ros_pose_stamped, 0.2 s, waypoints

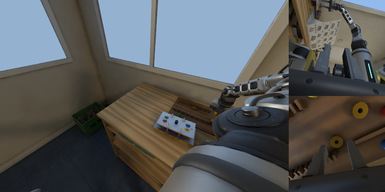R 114 -690 833, 0 0 -100, -100 2 0, 38. L 302 102 1001, -32 -95 0, -1 0 100, 25. Base. Camera 105 -58 1326, 60 -54 -59, -67 -75 0
right_pose: {position: {x: 0.1137, y: -0.6901, z: 0.8326}, orientation: {x: -0.700, y: 0.714, z: 0.000, w: 0.001}}
right_gripper: {position: 0.0384}
left_pose: {position: {x: 0.3020, y: 0.1020, z: 1.0010}, orientation: {x: 0.697, y: -0.116, z: -0.111, w: 0.699}}
left_gripper: {position: 0.0247}
base: {forward: 0.0000, left: 0.0000, turn_left: 0.000}

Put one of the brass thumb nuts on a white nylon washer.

right_pose: {position: {x: 0.1137, y: -0.6901, z: 0.8116}, orientation: {x: -0.701, y: 0.713, z: 0.000, w: 0.001}}
left_pose: {position: {x: 0.3019, y: 0.1018, z: 1.0012}, orientation: {x: 0.696, y: -0.115, z: -0.111, w: 0.700}}
base: {forward: -0.0001, left: 0.0000, turn_left: 0.000}
